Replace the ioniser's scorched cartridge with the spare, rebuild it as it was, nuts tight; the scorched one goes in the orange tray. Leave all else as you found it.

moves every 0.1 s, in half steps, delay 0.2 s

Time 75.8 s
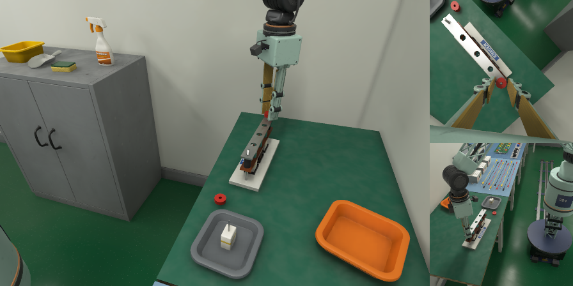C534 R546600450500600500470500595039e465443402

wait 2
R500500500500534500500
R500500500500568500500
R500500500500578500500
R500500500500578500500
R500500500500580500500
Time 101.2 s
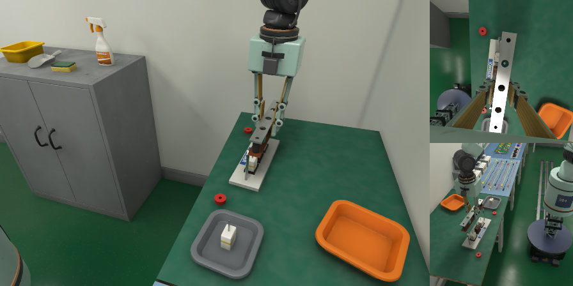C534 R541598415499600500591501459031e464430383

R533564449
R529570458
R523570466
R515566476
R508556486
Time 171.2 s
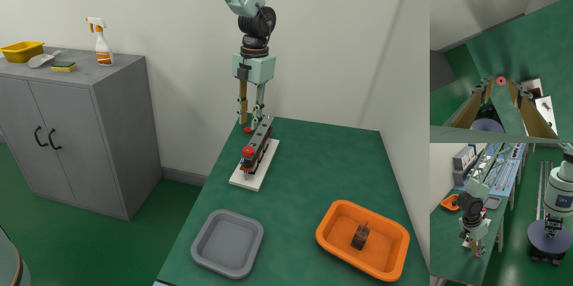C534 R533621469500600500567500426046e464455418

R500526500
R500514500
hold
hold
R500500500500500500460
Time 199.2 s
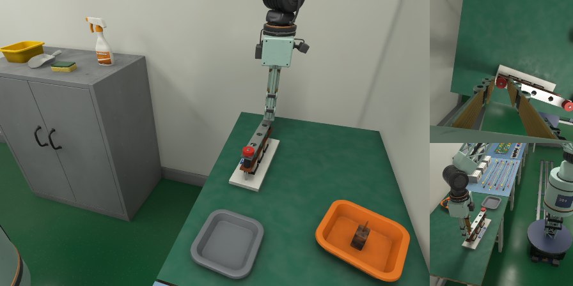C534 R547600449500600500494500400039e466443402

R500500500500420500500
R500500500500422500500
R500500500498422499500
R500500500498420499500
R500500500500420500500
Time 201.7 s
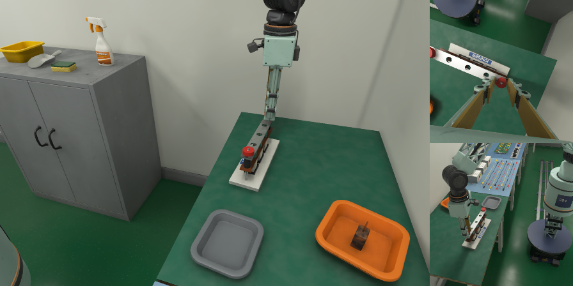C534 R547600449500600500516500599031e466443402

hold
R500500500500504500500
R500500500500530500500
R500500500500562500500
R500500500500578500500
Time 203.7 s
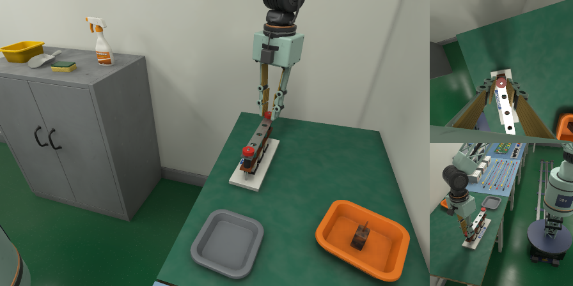C534 R546600449500600500563500422030e466443402

R502502501500580500500
R502502501500580500500
R502502501500578500500
R503502499500580500500
R503502499500580500500
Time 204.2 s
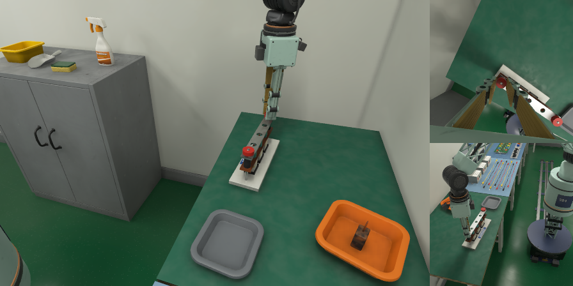C534 R546600449500600500491500400030e466443402

R501502498500580500500
R500502500500580500500
R501502498500580500500
R501502498500580500500
R501502498500580500500
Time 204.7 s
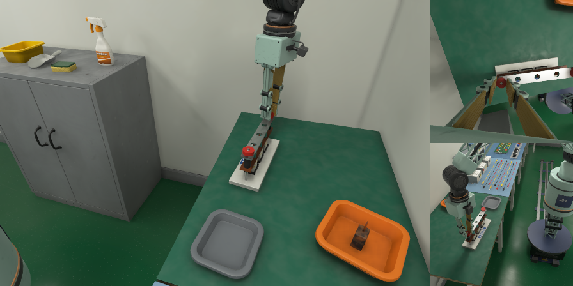C534 R546600449500600500425500434030e466443402

R501502498500580500500
R501502498500578500500
R501502498500578500500
R501502498500580500500
R501502498500580500500
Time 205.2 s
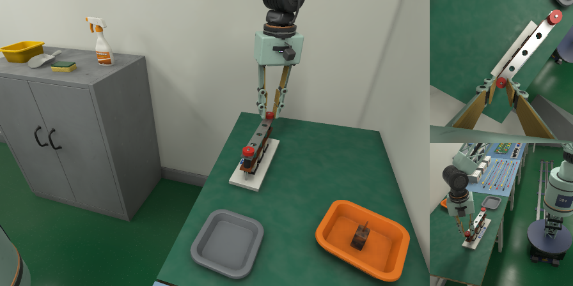C534 R546600449500600500400500504030e466443402

R501502498500580500500
R501502498500578500510
R501502498500552500508
R501502498500520500500
hold
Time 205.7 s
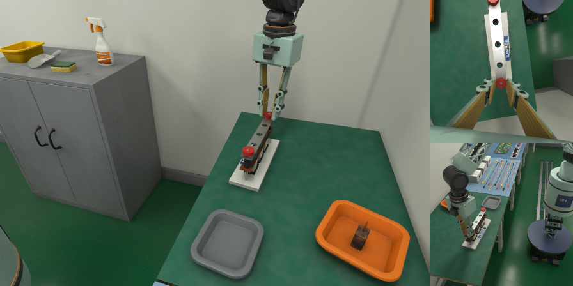C534 R547600449500600500429500570031e466443402

hold
hold
hold
R499500502500466500500
R499500502500432500500
R500500500500420500500
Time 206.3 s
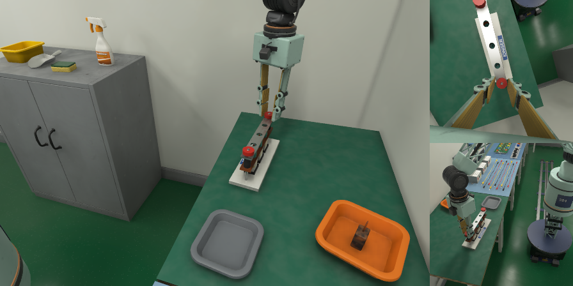C534 R547601449500600500429500571039e466443402

R501500498500420500500
R500500500500420500500
R500500500500420500500
R500500500500420500500
R500500500500420500500
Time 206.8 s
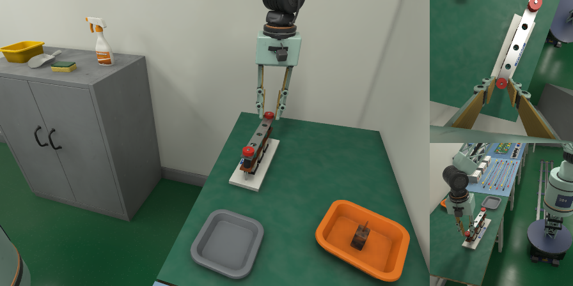C534 R547601449500600500400500503039e466443402

R500500500500420500500
R500500500500420500500
R500500500500420500500
R500500500500422500500
R500500500500422500500
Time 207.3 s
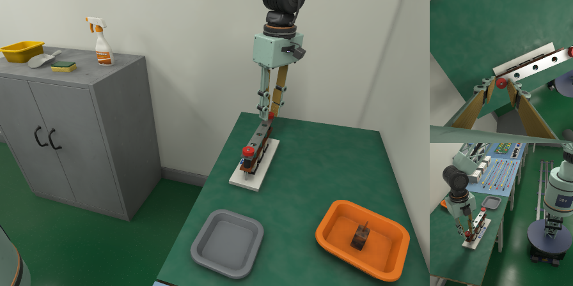C534 R547601449500600500426501432039e466443402

R500500500498420499500
R500500500498420499500
R500500500500420500500
R500500500500420500500
R500500500500420500500
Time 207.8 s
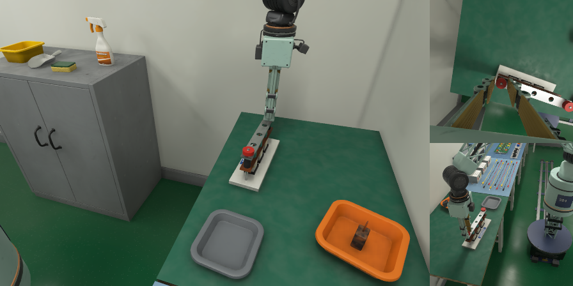C534 R547600449500600500493500400039e466443402

R500500500500420500500
R500500500500422500500
R500500500500422500500
R500500500500420500500
R500500500500420500500
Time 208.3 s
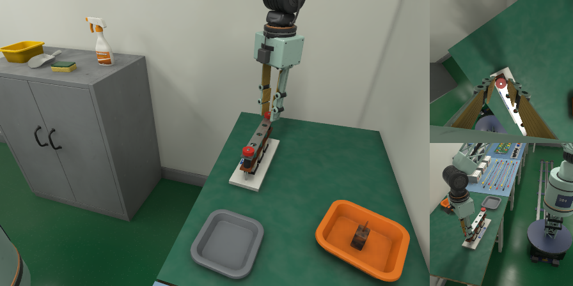C534 R547600449500600500564500423039e466443402

R500500500500420500500
R500500500498420499500
R500500500498420499500
R497500501500420500500
R500500500500420500500
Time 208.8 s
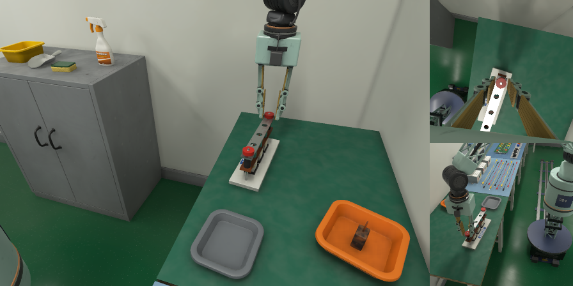C534 R547600449500600500599500490039e466444402

R500500500500422500500
R500500500500422500500
R500500500500420500500
R500500500500420500500
R500500500500420500500
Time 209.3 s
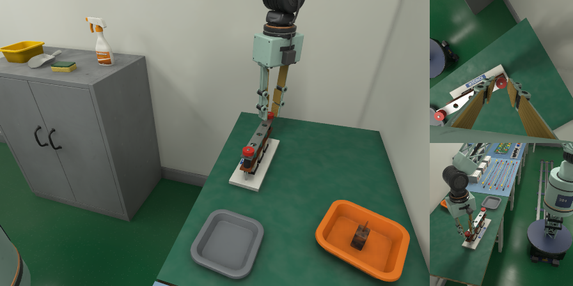C534 R547600449500600500579500561039e466443402

R500500500500420500500
R500500500500424500500
R500500500500452500500
hold
R500500500500498500500
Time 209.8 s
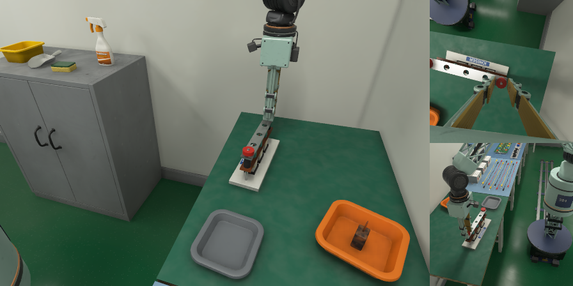C534 R547600449500600500518500598039e466443402

R500500500500500500461
hold
hold
hold
hold
hold
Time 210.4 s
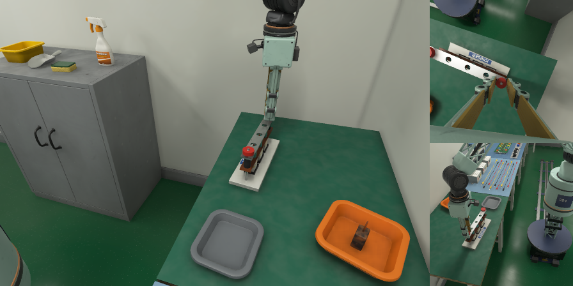C534 R547600449500600500515500599031e466444402

R500500500500504500500
R500500500500532500500
R500500500500562500500
R500500500500578500500
R500500500500580500500
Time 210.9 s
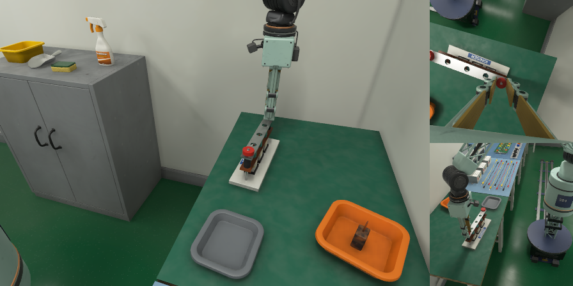C534 R547600449500600500532500595030e466444402

R500500500500580500500
R500500500500580500500
R500500500500580500500
R500500500500580500500
R500500500500580500500
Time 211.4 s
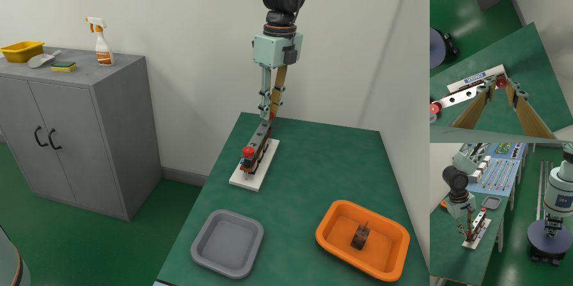C534 R547600449500600500589500546030e466444402

R500500500500580500500
R500500500500580500500
R500500500500580500500
R500500500500580500500
R500500500500580500500
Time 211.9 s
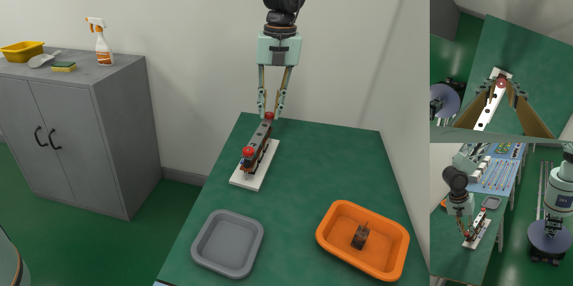C534 R546601449500600500596500472030e466444402

R500500500500582500500
R500500500500582500500
R500500500500580500500
R500500500500580500500
R500500500500580500500
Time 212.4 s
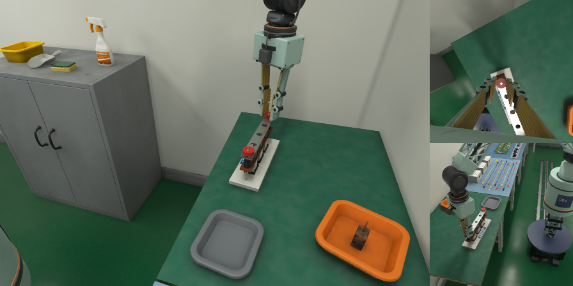C534 R546601449500600500549500413030e466444402

R500500500500580500500
R500500500500580500500
R500500500500580500500
R500500500500580500500
R500500500500580500500
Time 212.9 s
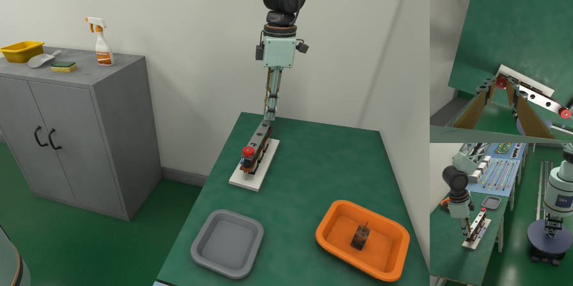C534 R546601449500600500475500403030e466444402

R500500500500580500500
R501500498500582500500
R500500500500582500500
R500500500500582500500
R500500500500582500500
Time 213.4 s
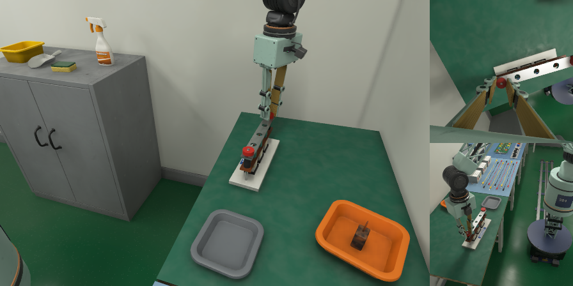C534 R547601449500600500415500448029e466443402

R500500500500572500500
R500500500500542500500
hold
hold
R500500500500504500517
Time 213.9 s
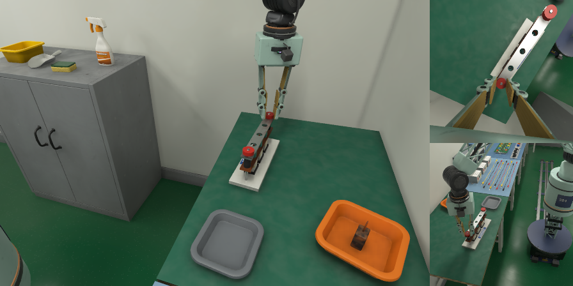C534 R546601449500600500400500500028e466443402

hold
hold
hold
hold
hold
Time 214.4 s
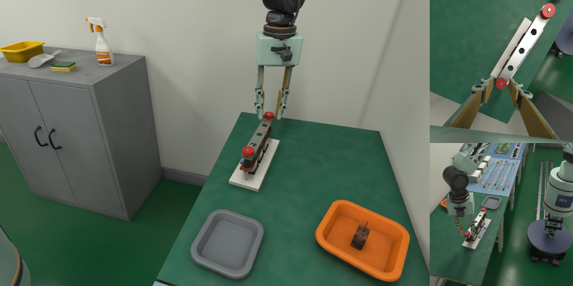C534 R547601449500600500400500501046e466443402

R500484500500482500500
R500468500500462500500
R496460490500448500500
R492466479500438500500
R485474468499432502500
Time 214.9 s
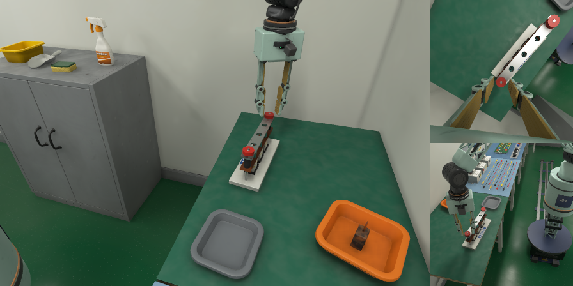C534 R546595448500600500403500477046e464440401

R480484459499430502500
R480492455499430502500
R479492452499430502500
R480496455500430500500
R480498455498430499500
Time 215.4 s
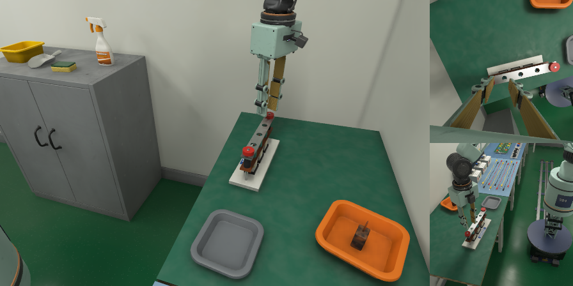C534 R541591437500600501438501422046e460432394

R478500454497430501500
R479500456497430501500
R478500454497428501500
R478502454497428501500
R480504455499430502500
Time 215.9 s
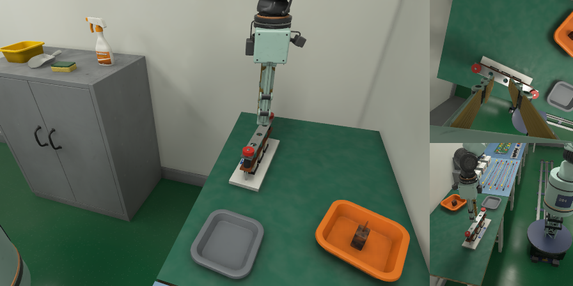C534 R535591425501600501501501400046e457426387

R480502455499432502500
R478502454497430501500
R480504455497430501500
R480506455497430501500
R479506456497430501500
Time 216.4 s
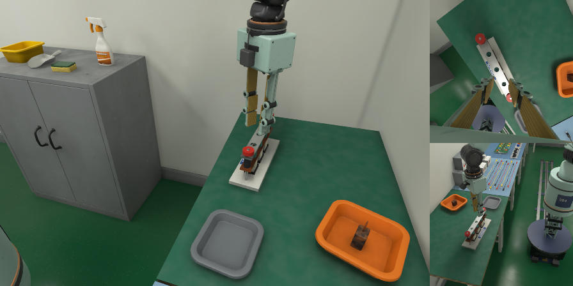C534 R530592413501600501563500422046e455421380

R479506456497430501500
R480506455497430501500
R482504460499438502500
R485504470499450502500
R491502481497472501500
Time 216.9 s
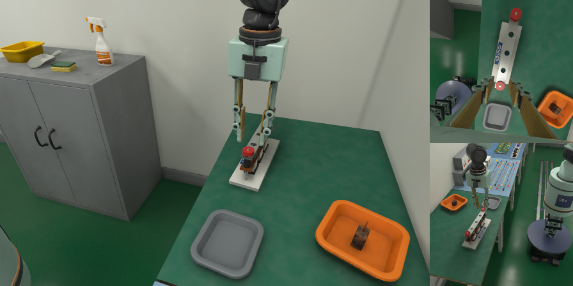C534 R525593401500600501597500476046e453418374

R496502494498490499500
R500500500
hold
R502502501
R502516501
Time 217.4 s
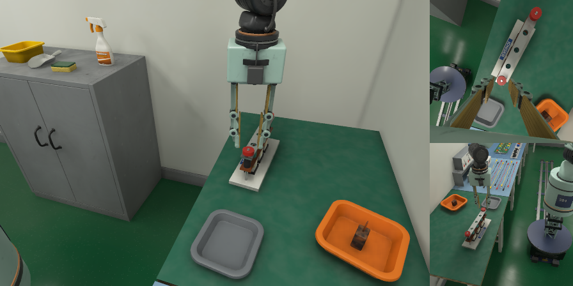C534 R523594398501600500599500490046e453417373

R502530501
R500532500
R498526499
R500514500
hold
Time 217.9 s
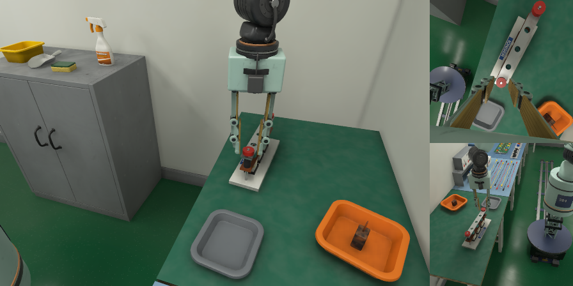C534 R523600398500600500599500489046e457421374

hold
R500500500500500500460
R500502500500500500460
R500500500500500500460
R500500500500500500463
